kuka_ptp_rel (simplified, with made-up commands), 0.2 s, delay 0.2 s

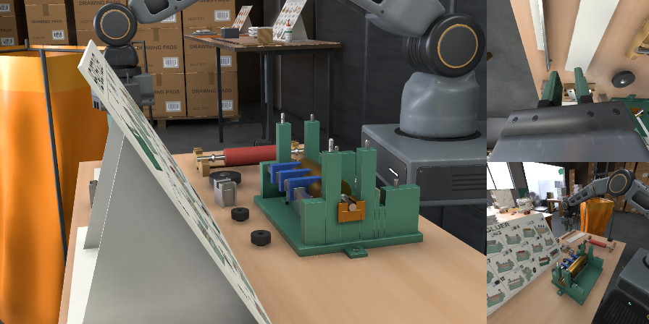R joints -6 51 64 1 65 70, 639 65 92, -2 1 -100, -90 -43 1, 24. Torso joints 462. Base. Camera 490 1069 297, -5 -97 -25, -100 6 -3

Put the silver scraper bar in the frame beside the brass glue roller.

PTP_REL {A1 1.03, A2 5.04, A3 -7.07, A4 -0.07, A5 2.01, A6 3.06}
